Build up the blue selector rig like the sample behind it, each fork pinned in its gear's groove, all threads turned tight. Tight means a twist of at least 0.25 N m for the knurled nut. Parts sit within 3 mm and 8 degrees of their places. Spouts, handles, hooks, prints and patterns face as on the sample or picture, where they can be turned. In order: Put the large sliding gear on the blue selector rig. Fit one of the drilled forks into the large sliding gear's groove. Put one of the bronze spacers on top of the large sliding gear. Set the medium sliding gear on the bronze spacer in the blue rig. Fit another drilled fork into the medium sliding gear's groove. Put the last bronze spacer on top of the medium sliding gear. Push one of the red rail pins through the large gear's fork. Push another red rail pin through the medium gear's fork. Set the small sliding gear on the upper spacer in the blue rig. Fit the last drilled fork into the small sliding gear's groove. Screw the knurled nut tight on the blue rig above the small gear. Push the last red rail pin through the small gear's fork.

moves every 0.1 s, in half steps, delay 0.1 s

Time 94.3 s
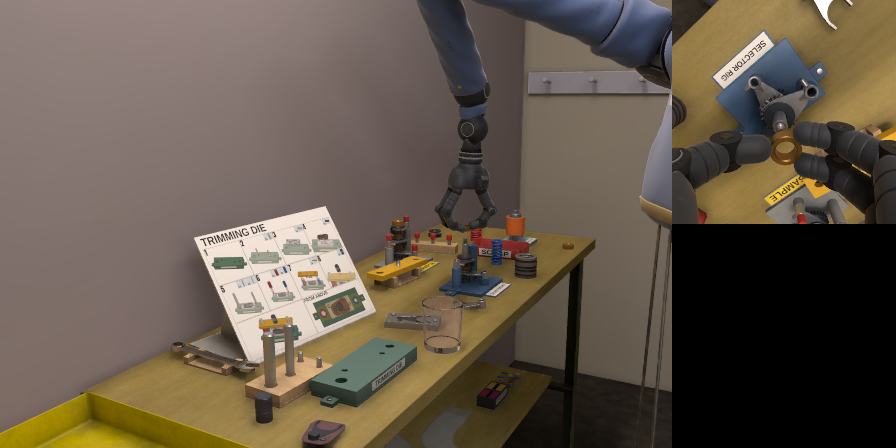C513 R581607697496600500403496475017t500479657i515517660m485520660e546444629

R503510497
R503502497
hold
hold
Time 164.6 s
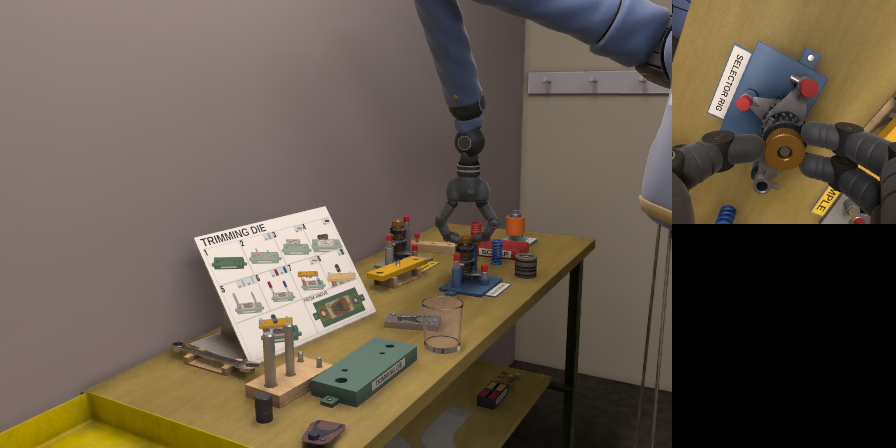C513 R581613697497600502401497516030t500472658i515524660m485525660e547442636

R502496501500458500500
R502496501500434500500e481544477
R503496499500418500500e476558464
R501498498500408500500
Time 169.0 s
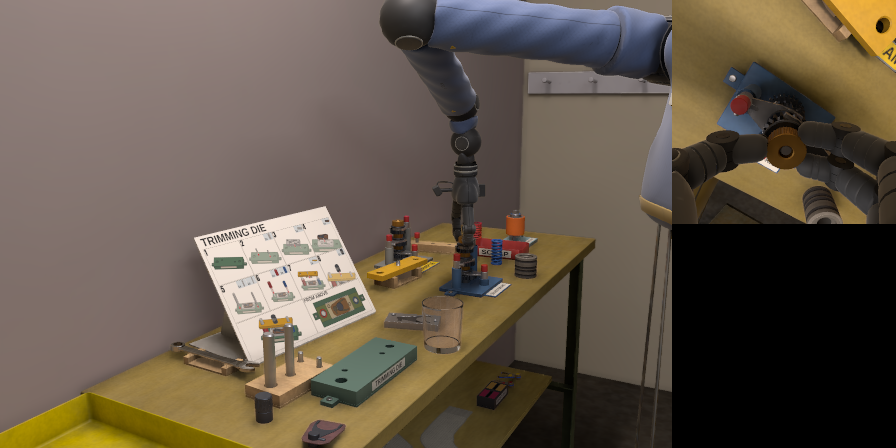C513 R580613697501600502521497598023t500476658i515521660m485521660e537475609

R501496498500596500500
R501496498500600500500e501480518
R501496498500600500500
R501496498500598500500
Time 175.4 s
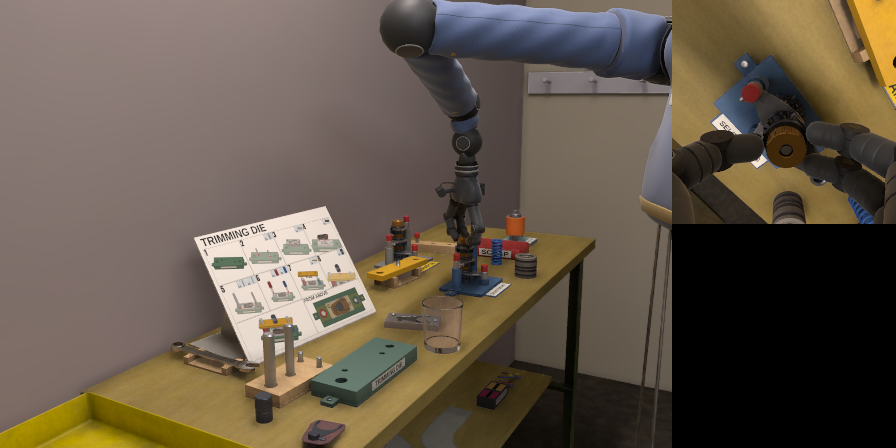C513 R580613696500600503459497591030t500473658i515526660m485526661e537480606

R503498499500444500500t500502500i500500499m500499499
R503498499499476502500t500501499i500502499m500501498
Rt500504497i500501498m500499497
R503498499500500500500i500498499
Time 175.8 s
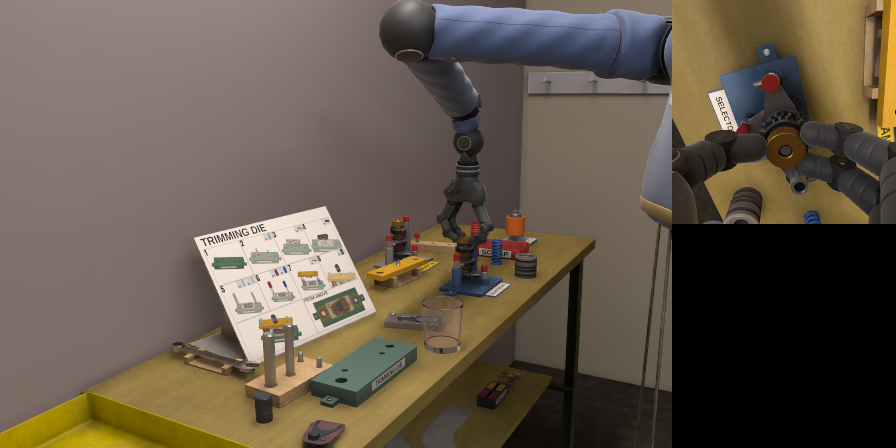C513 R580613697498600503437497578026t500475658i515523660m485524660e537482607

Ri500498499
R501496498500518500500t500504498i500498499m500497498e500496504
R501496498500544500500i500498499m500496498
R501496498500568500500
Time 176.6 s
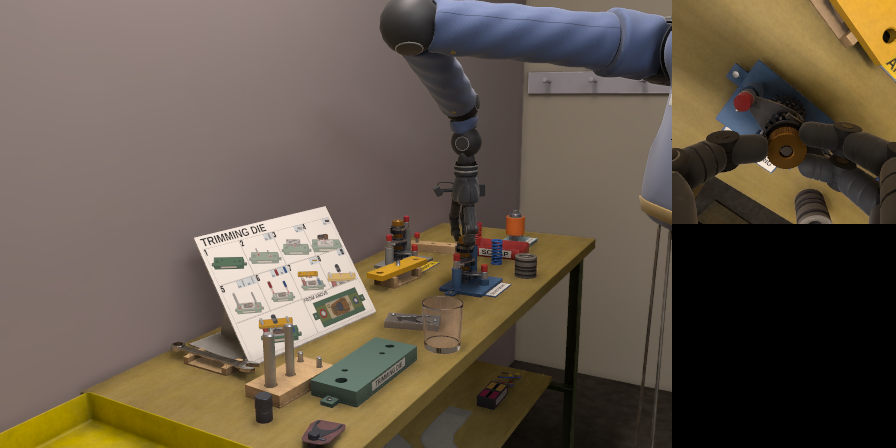C513 R580613697501600503512497599024t500476658i515522659m485523660e537478607

R501496498500596500500
R501496498500598500500e501482518
R503496499500598500500i500495498
R503498499502598501500e501482518
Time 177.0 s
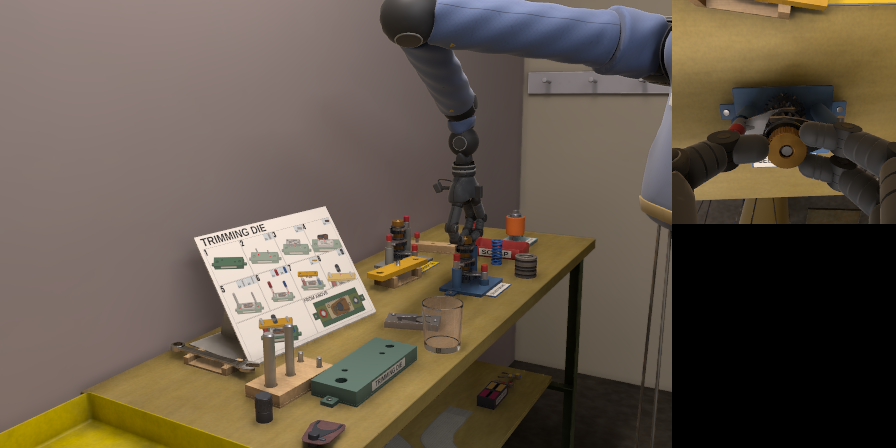C513 R580613697502600501574497567024t500476658i515522659m485523660e538474610

R502498496502598501500
R502496496500600500500
R502496496500598500500e503480529
R502498496500598500500
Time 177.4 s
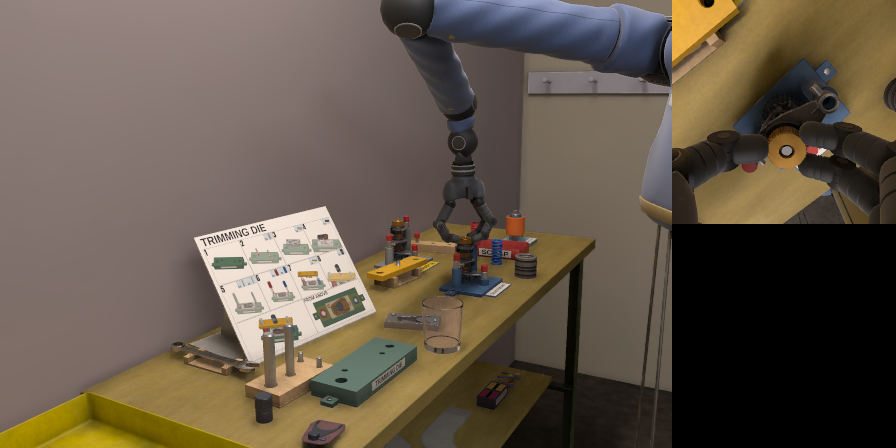C513 R580613697503600500600497500024t500476658i515522659m485523660e538469614

R502498496499598502500
R502496496499598502500
R502496496500598500500e504480528
R502496496500598500500
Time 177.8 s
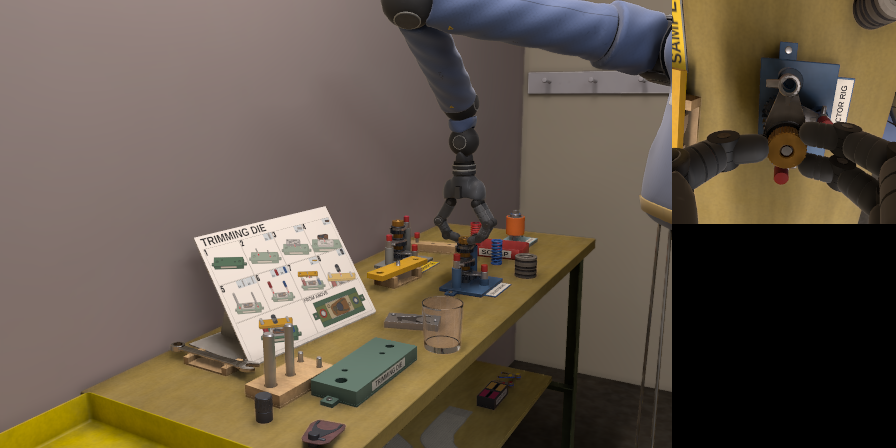C513 R580613698501600498575497433024t500476658i515522659m485523660e539464620

R502496496502598501500e505480524
R502496496502598501500
R500496496500598500500
R500498496500598500500e506482522
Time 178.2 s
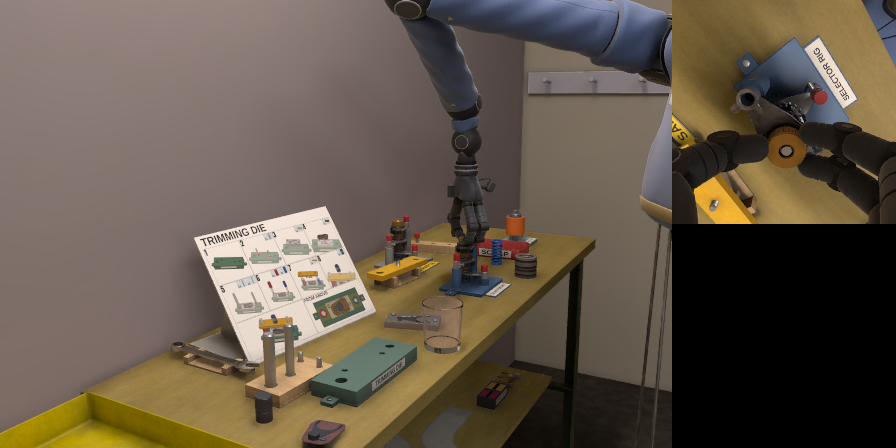C513 R581613698499600498511498401024t500476658i515522659m485523660e540460624

R500498496500598500500
R500496496500600500500
R500496496500600500500
R499496497500598500500e505484513
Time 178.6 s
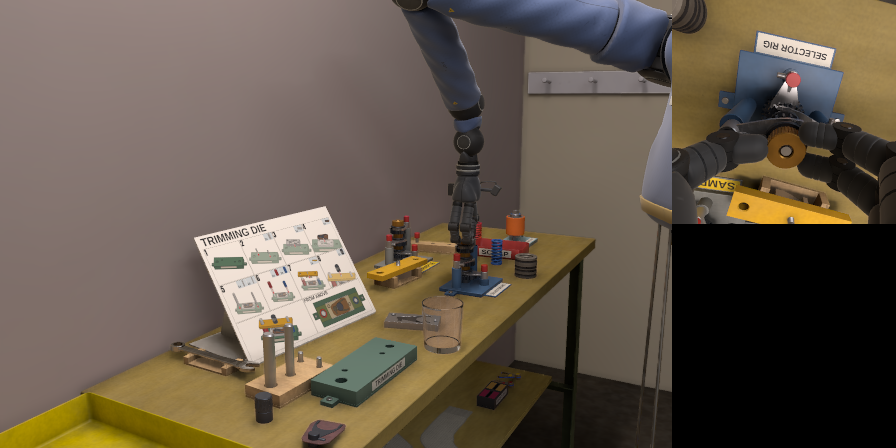C513 R581613697498600498442497419024t500476658i515521659m485523660e541455627

R499496497500596500500
R499496497502596501500e505484509
R499496497502596501500
R501496498500588500500
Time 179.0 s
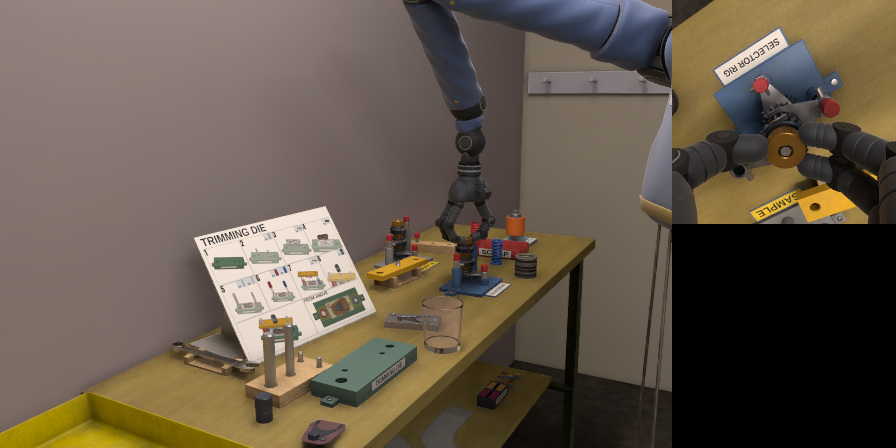C513 R581613697497600501403497477024t500476658i515521659m485523660e543451629

R501496498500580500500t500506498i500496498m500496499
R501496498500552500500t500502499i500498499m500498499
R501496498500520500500t500499500i500501500m500501500
Rt500498500i500502500m500502500
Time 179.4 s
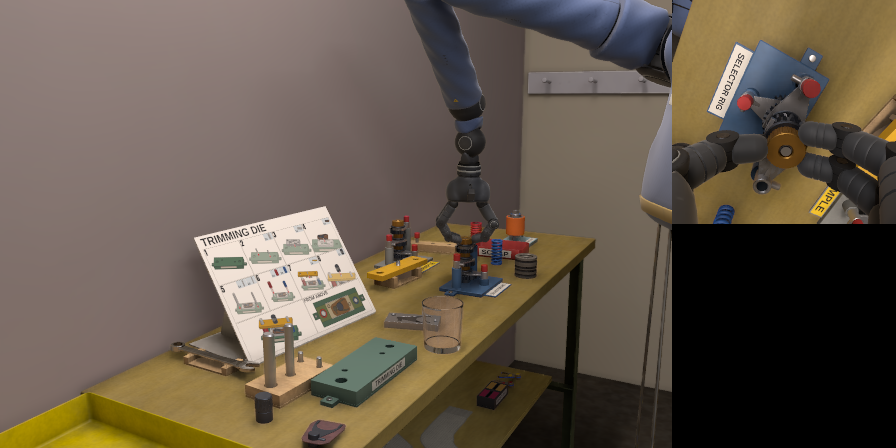C513 R581613697497600502401497516025t500475658i515521659m485523660e543450629

Rt500498500
Ri500502500
Rt500499500i500502500m500502500
R503498499500480500500t500497500i500503500m500503500e500504506
R503498499500454500500
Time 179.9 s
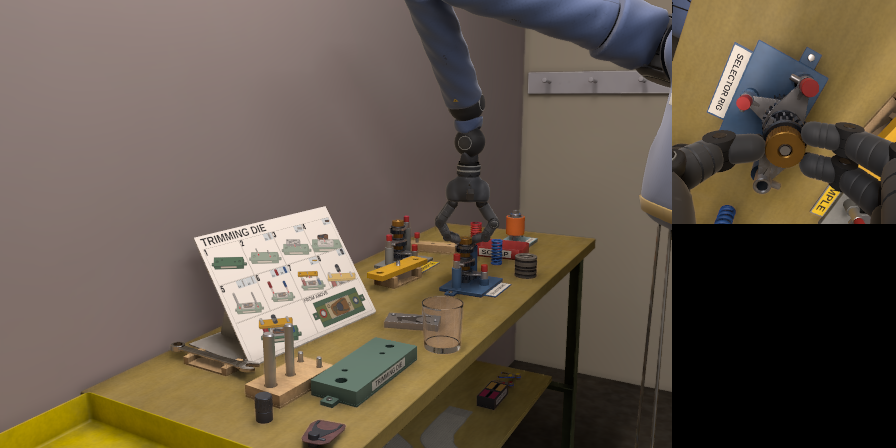C513 R581613697497600501401497510031t500472658i515524659m485526660e543450629

R503498499500430500500i500503500
R503496499500414500500
R500496500500408500500e494518500
R500496500500406500500
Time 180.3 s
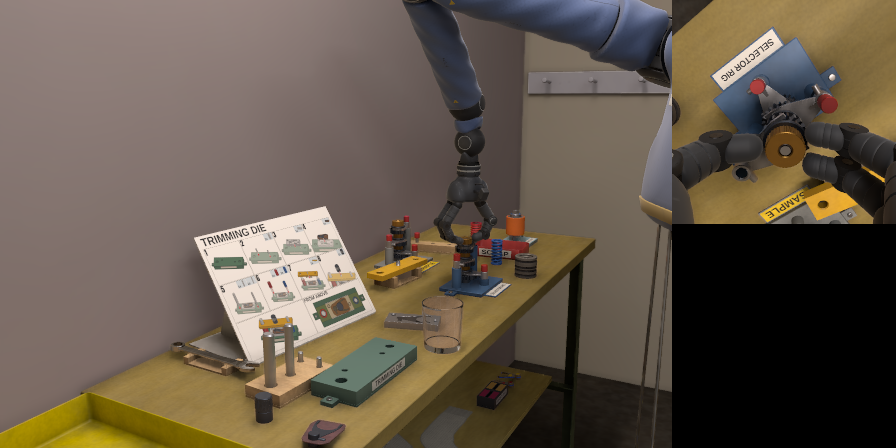C513 R580613697497600500412497453035t500470658i515527660m485528660e542452628

R503498499500402500500
R503498499500400500500e493524495
R501498498499404502500i500501501
R501496498499402502500
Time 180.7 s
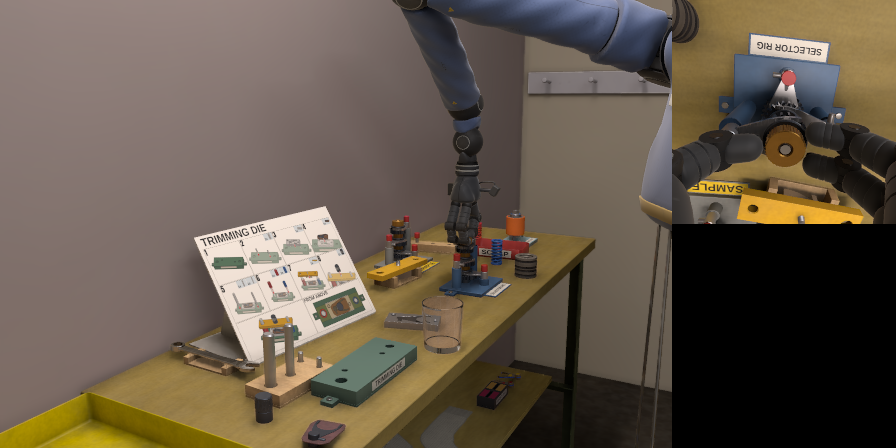C513 R580613697498600498465497406035t500470658i515527660m485528660e541456627

R501498498500400500500
R502498496500402500500t500501500e492524484
R501496498502402501500
R501496498502402501500
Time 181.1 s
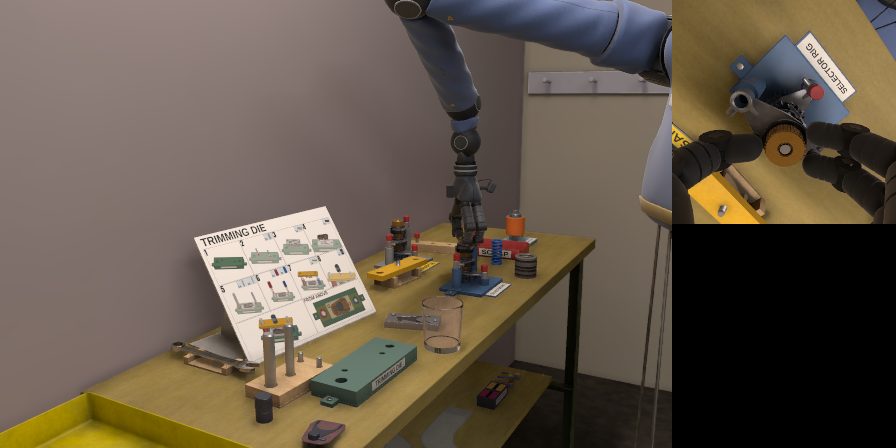C513 R580613697500600498536498407035t500471658i515528660m485528660e540461622

R502498496500402500500e494526482
R501498498500402500500
R501496498500402500500
R502498496500402500500e495526481
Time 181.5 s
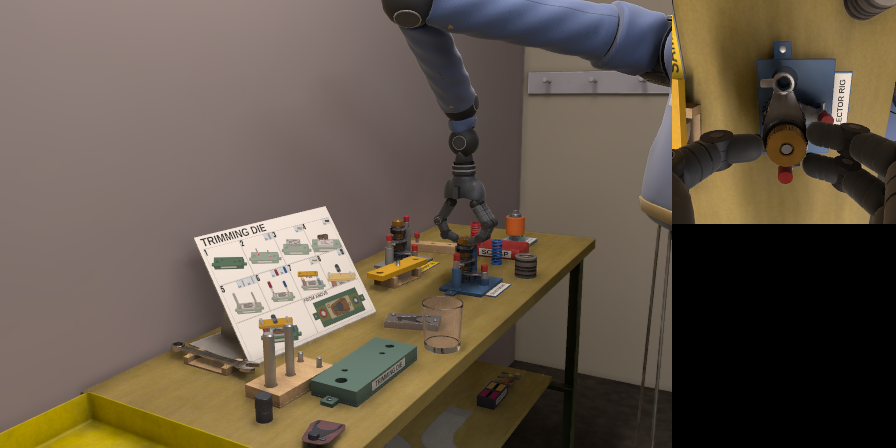C513 R580613697502600499589498455035t500471658i515528660m485528660e539466617

R502498496500402500500
R502496496499402502500
R502496496500402500500e497526481
R504498495500402500500
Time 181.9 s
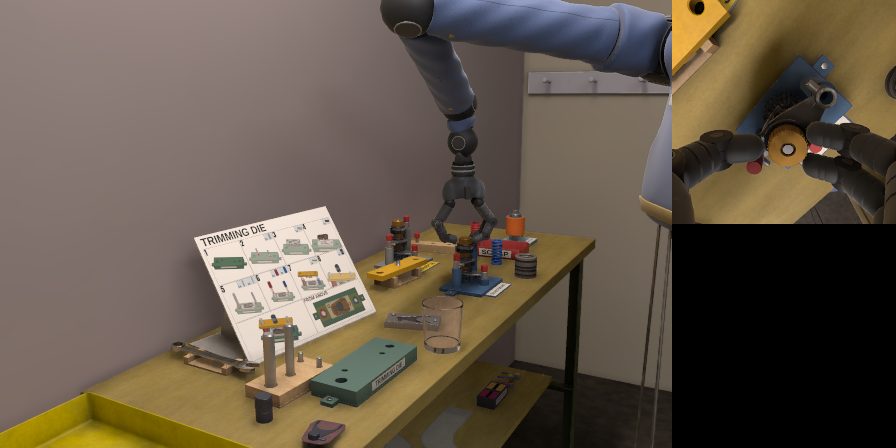C513 R580613697503600500596497526035t500471658i515528660m485528660e538471612

R503498497500402500500
R503498497500402500500e497524486
R503498497500402500500
R503496497499402502500
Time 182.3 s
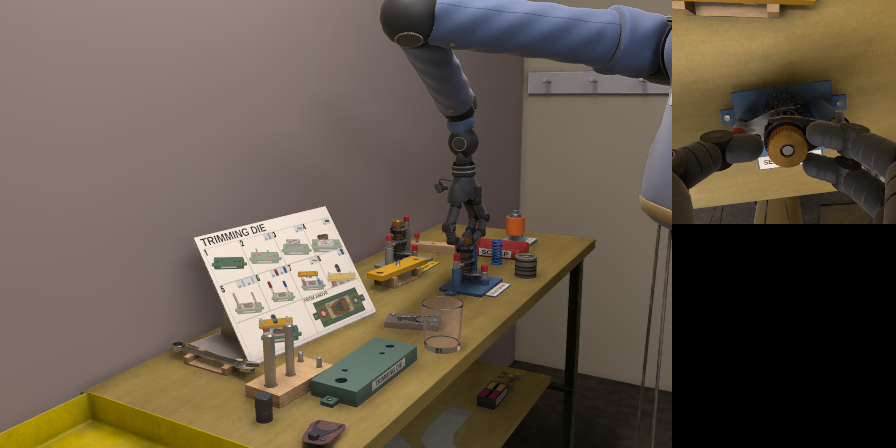C513 R580613696502600502554497584035t500471658i515528660m485528660e537476608

R505496498499404502500e497520497
R505496498500406500500
R503498497500408500500e498518495
R503498497500406500500t500503500i500496500m500496500
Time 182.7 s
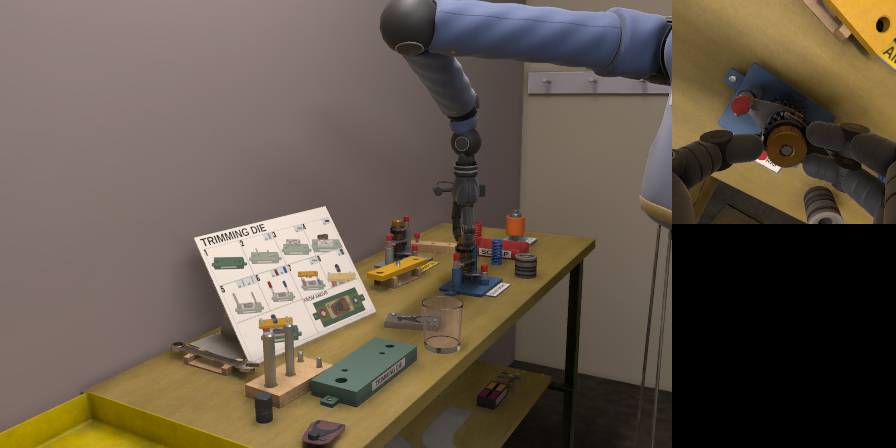C513 R580613696500600503487497599035t500471658i515528660m485528660e537479606

R503498499500414500500t500511500i500488500m500489500
R504498500500422500500t500501499i500498499m500498499e498512506
R503496499500452500500t500502498i500499498m500498498
R503498499499482502500t500503497i500500498m500497497
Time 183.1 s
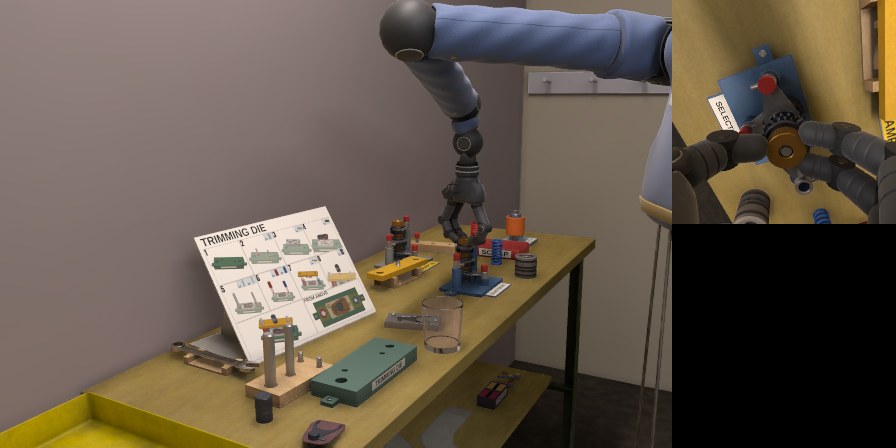C513 R580613696499600503438497579027t500474658i515523660m485524660e537481606

Rt500505498i500497498
Rt500506499i500496499m500496499
R501496498500504500500i500496499m500495499
R501496498500524500500
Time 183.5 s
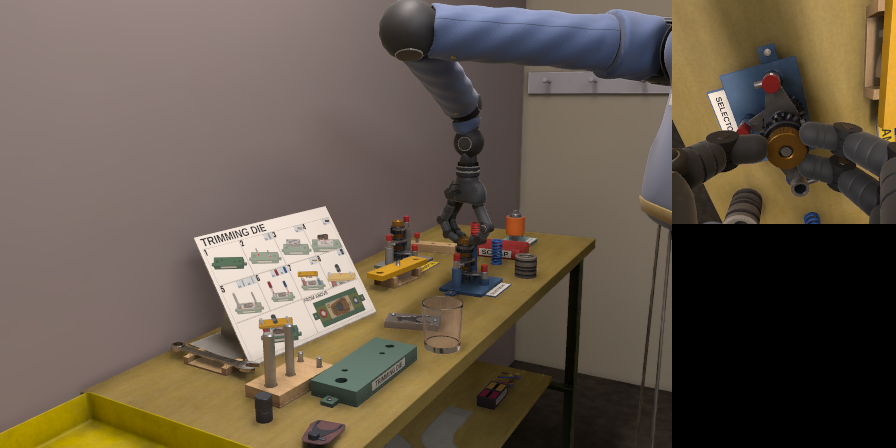C513 R580613696498600503438497578024t500476658i515522659m485523659e537481607

R501496498500548500500t500506498i500496499
R501496498500572500500
R501496498500586500500m500494498e500490500
R501498498500592500500
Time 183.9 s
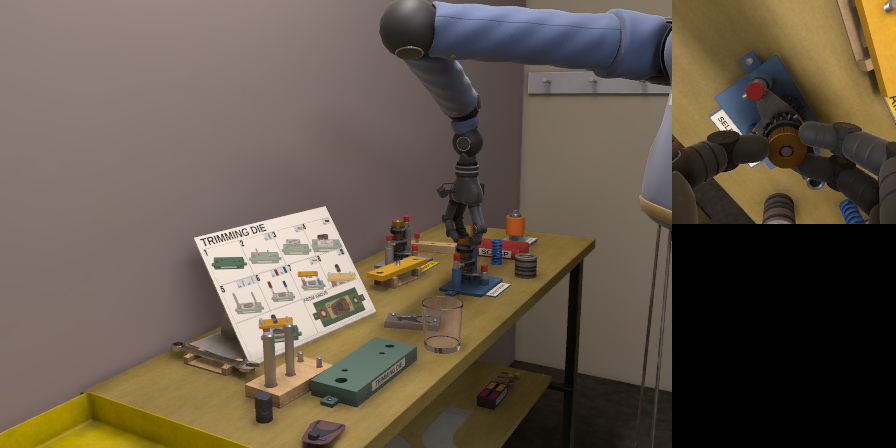C513 R580613696500600503481497598024t500476658i515521659m485523660e537480607

R501498498500594500500e501484509
R501496498500594500500
R501496498500596500500t500505498m500495498
R501496498500598500500t500504499i500497499m500495499e501484513
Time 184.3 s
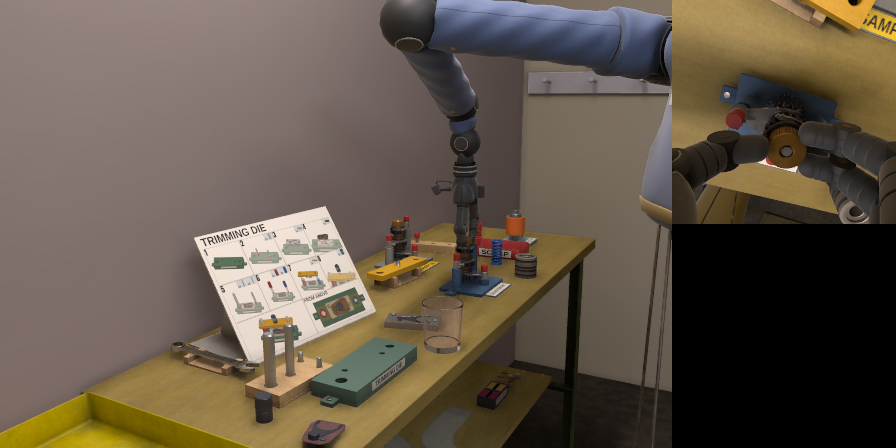C513 R580613697501600502549498587024t500476658i515521659m485523660e537476608

R503496497500598500500t500504498m500495498
R503498497500600500500t500505498m500493498e501480520
R504498495500586500500i500496498m500492497
R504496495500474500500t500505498
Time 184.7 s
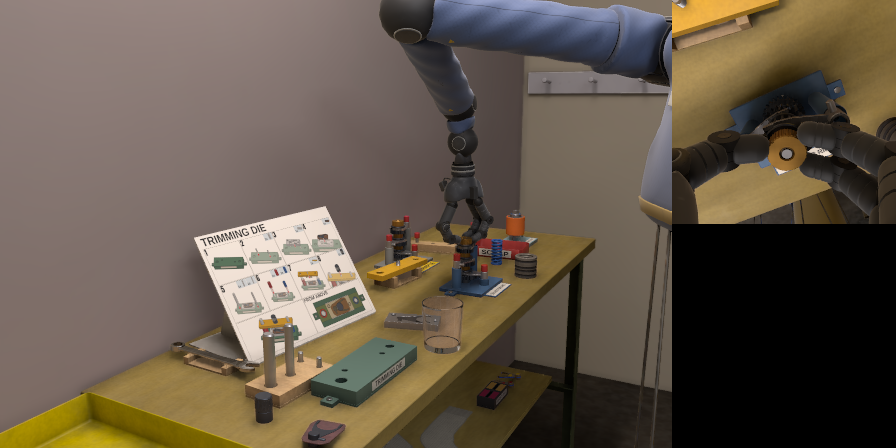C513 R579613698502600501593498537023t500477658i515519659m485525661e538471612

Ri500499499
hold
hold
hold
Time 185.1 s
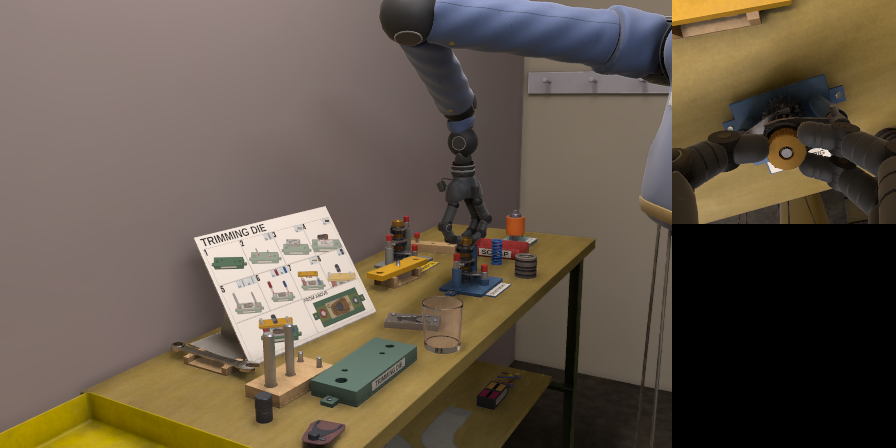C513 R579613697502600501581497559023t500477658i515520659m485524661e537474610

R503498499500500500500
hold
hold
hold
Rt500504498m500494497
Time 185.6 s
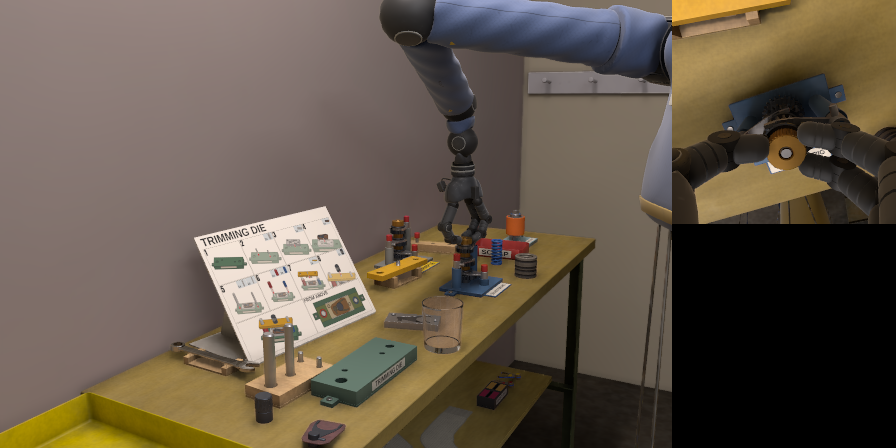C513 R579613697502600501581497558025t500475658i515521659m485525661e537474610

Rt500501499i500499499m500498499
Rt500499500i500501500m500501500
Rt500498500i500502500m500502500
Rt500498500i500503500m500503500
hold
Rt500499500
hold
R503496497500496500500i500501500m500499499
R504496495502476501500i500502501
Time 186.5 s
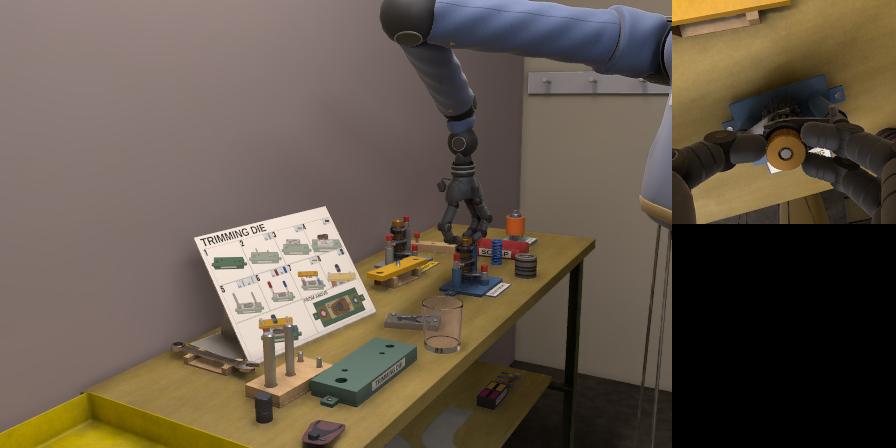C513 R580613697502600501580497559029t500474658i515523659m485527661e537474610

R508496492501452503500t500505500i500497501m500495499
R508496492500434500500m500495500
R506496496500428500500t500500501m500495500e498514495
R503496497500452500500t500499500i500499500m500500499
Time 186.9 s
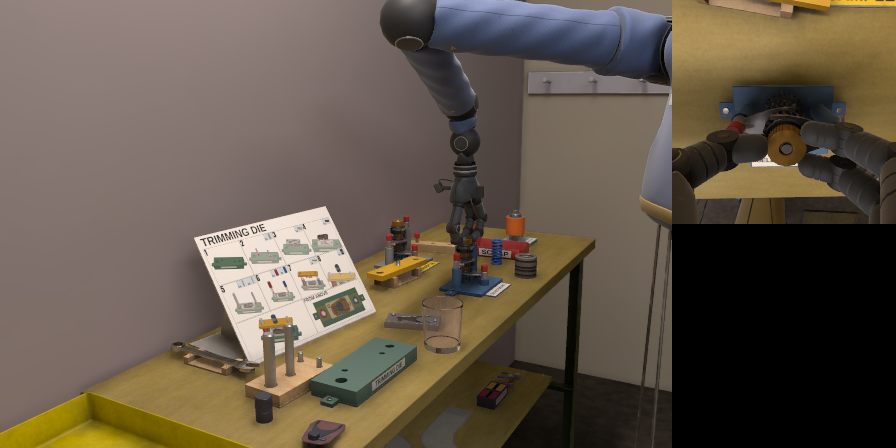C513 R580613696501600503548497588025t500476659i515523661m485523660e537477608

R503498499500482500500t500502498i500497498m500499499
Rt500506497i500495498m500498499
Rt500505498i500496498m500497499
Rt500505498
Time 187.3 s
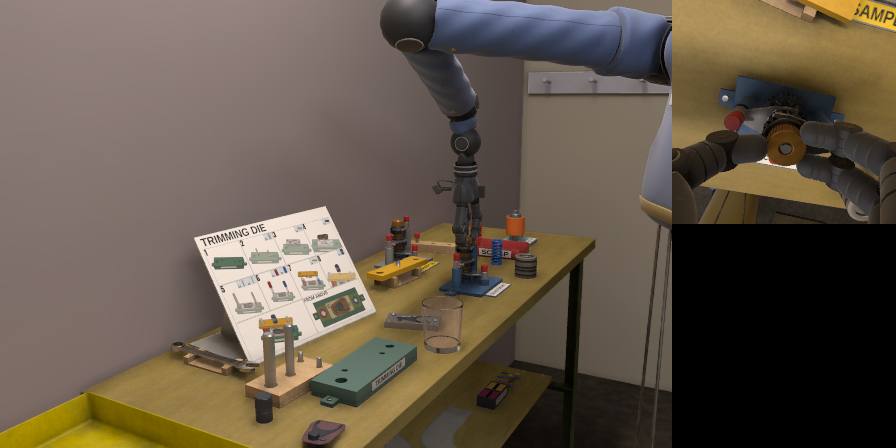C513 R580613697501600503540497591024t500476658i515522660m485522659e537477607

R501496498500508500500t500508496i500493497m500494497
R501496498500518500500t500513494i500489495m500491496
R503496499499526502500m500490496
R503496497499534502500t500514492i500488494m500488494
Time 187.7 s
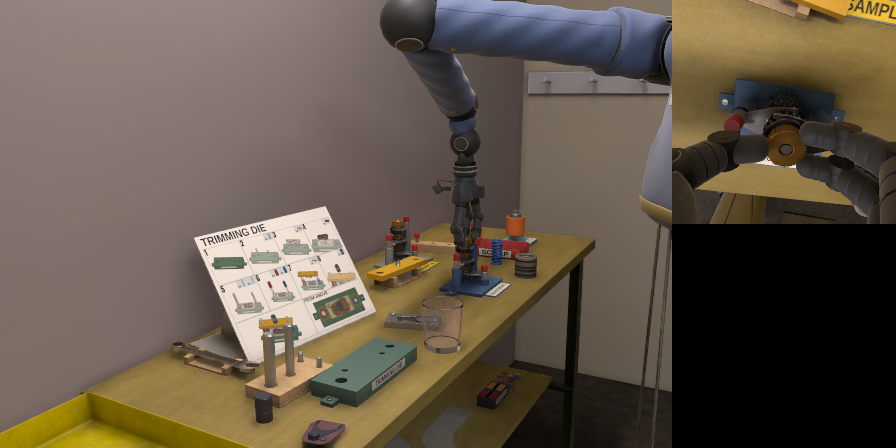C513 R580613697501600502551497586023t500477658i515522660m485522659e537477608

R503496497500538500500t500516491i500486493m500487493
R503496497500536500500t500517490i500485492m500485493
R503496497500528500500e501492513
R503496497500520500500
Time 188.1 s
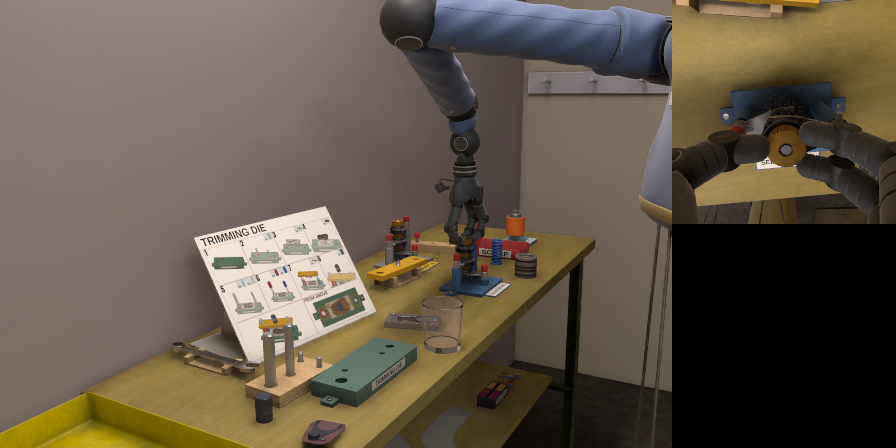C513 R580613697502600502569497572023t500477658i515522660m485522659e537475608

R503496497500496500500
hold
hold
hold
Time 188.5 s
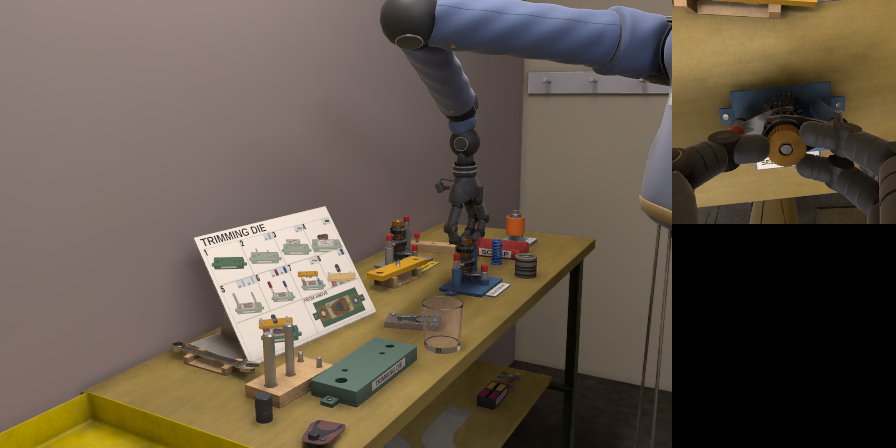C513 R580613697502600503567497574023t500477658i515522660m485522659e537475608

hold
Rt500511494i500490495m500490495
Rt500503499i500497499m500498499
Rt500499500i500501500m500501500
Rt500498500i500502500m500502500
R503498499t500499500i500501500m500501500
Rt500499500i500502500m500501500
Rt500498500i500502500m500502500
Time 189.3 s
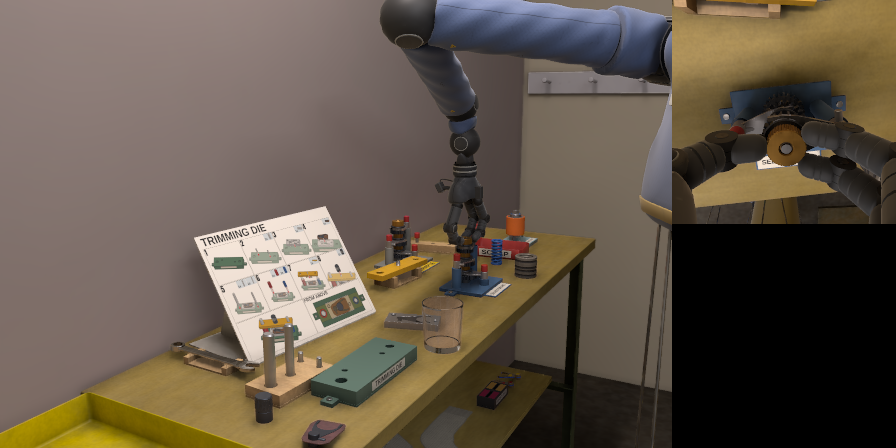C513 R580613697502600502568497574028t500474658i515525660m485524660e537475608

hold
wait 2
R501494498t500497500i500503500m500503500
R502488496
R503478499m500503500
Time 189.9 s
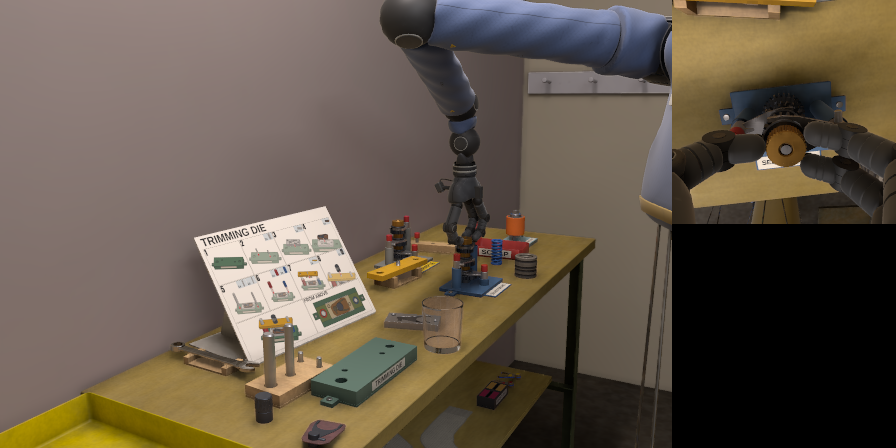C513 R580613697502600502568497574034t500471658i515527660m485527660e538475608

R502464505501500503500
R499452517506500507500t500505500i500495500m500495500
R496446537512504513500m500495500
R492448557517506522500i500495500
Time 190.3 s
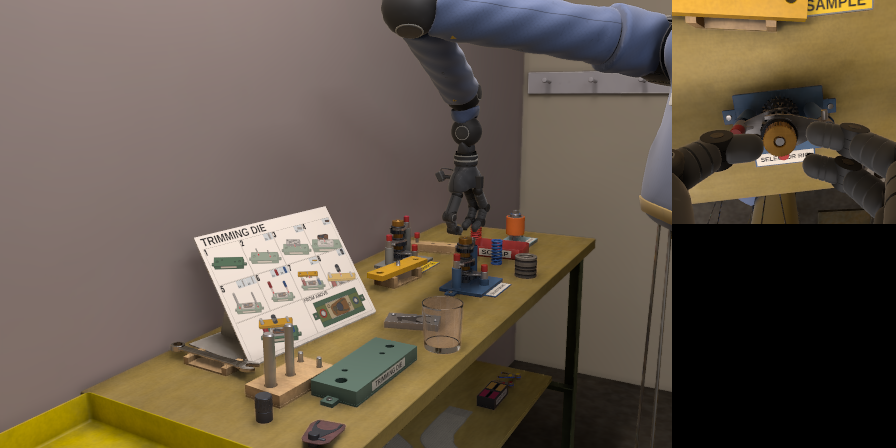C513 R579604701497600507569497573029t500474658i515525660m485525660e539468609

R490460578526510532500t500502499i500499499m500499499
R487472594533516540500t500498500i500499500m500499500
R486484602536520545500t500499500i500498500m500499500e492528562
R483492610536522545500t500504498i500494498m500495499e492544568
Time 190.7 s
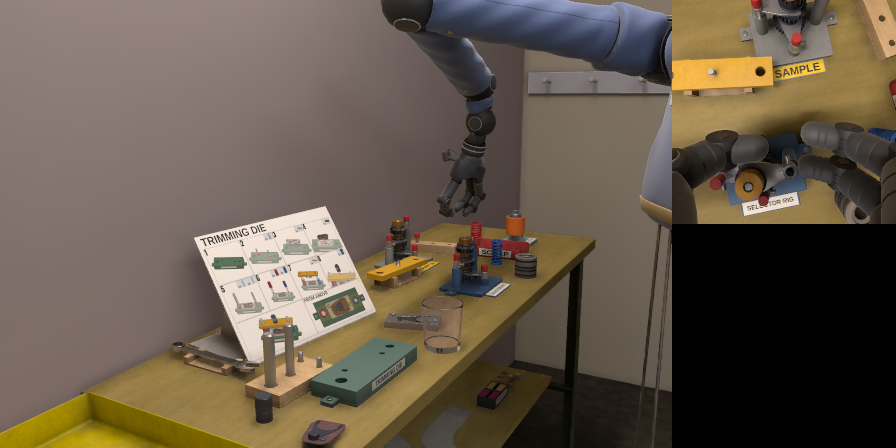C513 R576597721473592529576502565027t500474658i515523660m485523659e538468621

R480500617527524539500t500501500i500499500m500500501
R477504625516526530500t500501501m500500501
R475510628502526516500i500503501e497550559
R474518632490528503500e502534568
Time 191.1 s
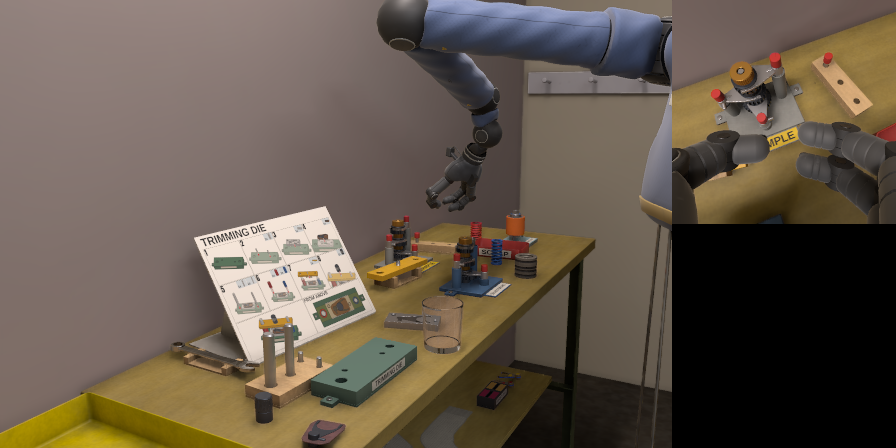C513 R570599748462581544585512551024t500476658i515521660m485522660e537477636

R472524631482528492500e507524577
R472532627476526486500e513524590
R474540615476522484500e517532596
R479546597482518486500e519540595
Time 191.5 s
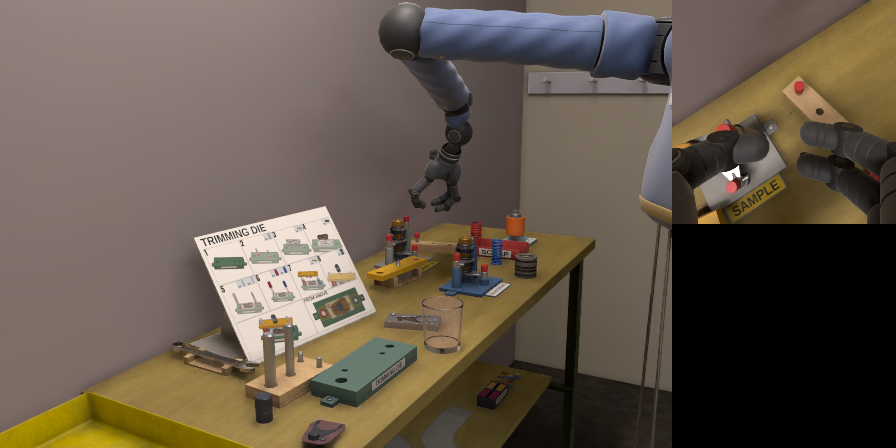C513 R565606775477591536594511532024t500476659i515523660m485522660e540481655

R486546572489512491500e517542574
R491540544493506495500e514540555
R497526518e508532529
R500514504e504522512
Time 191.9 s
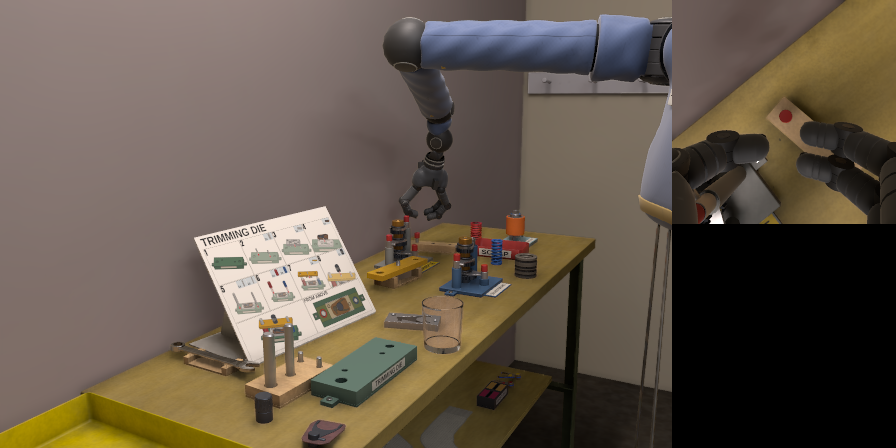C513 R562616787484594530596508526024t500476659i515523660m485522660e543488666

R501504498
hold
hold
R500506504495500496500
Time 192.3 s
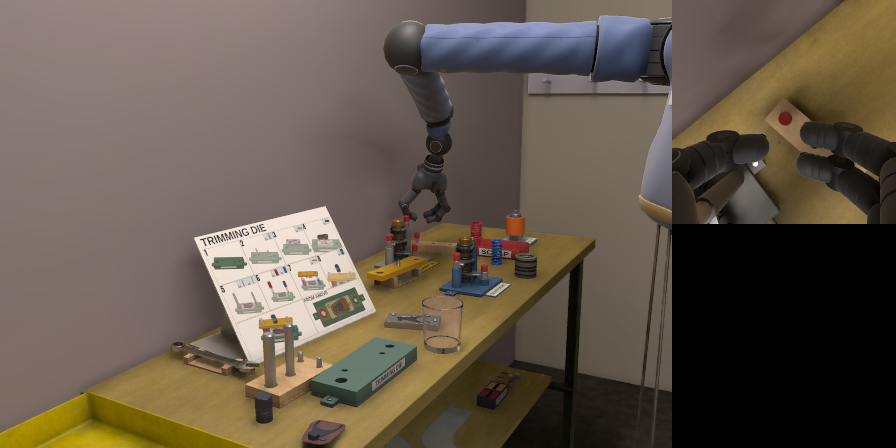C513 R562617787483594531596509526024t500476659i515523660m485522660e543489667

R495514511489502489500
R490524520476502479500
R486532523465502470500
R491534522465502470500
